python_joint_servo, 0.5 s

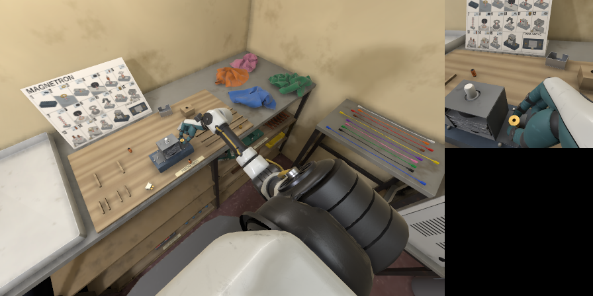R joints 15 23 91 58 -63 9, 541 -238 78, 5 65 -76, 100 0 6, 5, tips 15 32 124, 16 59 126, 7 45 63, -10 43 56, -22 41 51. Torso joints 442. Base. Head -41 53. Camera 48 -53 677, 45 -39 -80, -65 -76 0
arm.servo_j([0.264, 0.406, 1.590, 1.019, -1.095, 0.163])
arm.gripper.move(0.005)
arm.move_thumb(0.015, 0.032, 0.124)
arm.move_index(0.016, 0.059, 0.126)
arm.move_middle(0.007, 0.045, 0.063)
arm.move_ring(-0.010, 0.043, 0.056)
arm.move_little(-0.022, 0.041, 0.051)
torso.move(0.442)
base.move(0.000, 0.000, 0.000)
head.move(-0.710, 0.926)

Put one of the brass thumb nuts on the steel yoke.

arm.servo_j([0.264, 0.401, 1.572, 1.022, -1.086, 0.146])
arm.gripper.move(0.008)
arm.move_thumb(0.016, 0.029, 0.124)
arm.move_index(0.016, 0.062, 0.126)
arm.move_middle(0.006, 0.045, 0.064)
arm.move_little(-0.021, 0.041, 0.052)
head.move(-0.709, 0.926)
